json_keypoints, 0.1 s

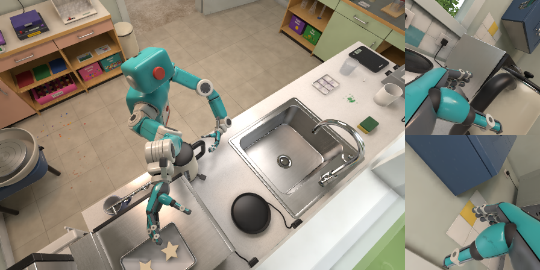R 286 -529 598, 80 -60 -1, -60 -79 -11, 63, tips 10 -8 81, 14 70 82, 3 70 83, -8 70 80, -19 69 68. L 294 -100 144, -82 -58 7, -58 81 -12, 63, tips 10 8 81, 14 -70 82, 3 -70 83, -8 -70 80, -18 -69 67. Camera 350 -578 1065, -8 49 -87, 99 17 1
{"right": {"points": [189.8, -456.7, 599.1, 310.7, -495.7, 602.2, 260.8, -561.9, 593.3], "thumb": [9.9, -7.8, 81.3], "index": [13.9, 69.5, 82.1], "middle": [2.6, 69.9, 82.7], "ring": [-8.2, 70.2, 80.3], "little": [-18.5, 68.7, 67.6]}, "left": {"points": [391.5, -31.3, 135.8, 269.5, -66.7, 138.8, 317.8, -133.9, 149.0], "thumb": [9.9, 7.7, 81.3], "index": [13.9, -69.6, 82.1], "middle": [2.6, -69.8, 82.7], "ring": [-8.2, -70.1, 80.3], "little": [-18.4, -69.1, 67.3]}}

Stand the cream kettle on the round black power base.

{"right": {"points": [189.4, -457.3, 598.9, 310.2, -496.3, 602.1, 260.3, -562.5, 593.2], "thumb": [9.8, -7.6, 81.3], "index": [13.9, 69.4, 82.1], "middle": [2.6, 69.8, 82.7], "ring": [-8.3, 70.0, 80.3], "little": [-18.6, 68.6, 67.6]}, "left": {"points": [390.0, -32.0, 127.9, 267.7, -66.1, 131.6, 315.3, -133.6, 143.0], "thumb": [9.9, 7.6, 81.3], "index": [13.9, -69.4, 82.1], "ring": [-8.3, -70.2, 80.2], "little": [-18.8, -68.9, 67.2]}}
